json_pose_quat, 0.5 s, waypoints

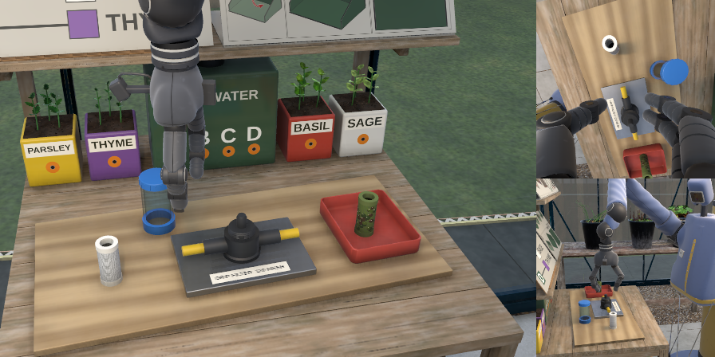R 677 189 164, -1 0 -100, 92 -39 -1, 59, tips 0 -42 176, 15 40 178, -15 40 178. Camera -59 382 648, 77 -34 -54, -39 -92 3
{"arm": {"position": [0.677, 0.189, 0.164], "rotation": [0.001, -0.835, -0.551, 0.004], "gripper": 0.059, "thumb": [0.000, -0.042, 0.176], "index": [0.015, 0.040, 0.178], "middle": [-0.015, 0.040, 0.178]}}

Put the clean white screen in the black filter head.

{"arm": {"position": [0.689, 0.298, 0.144], "rotation": [0.002, -0.830, -0.557, -0.004], "index": [0.015, 0.040, 0.177], "middle": [-0.015, 0.041, 0.178]}}
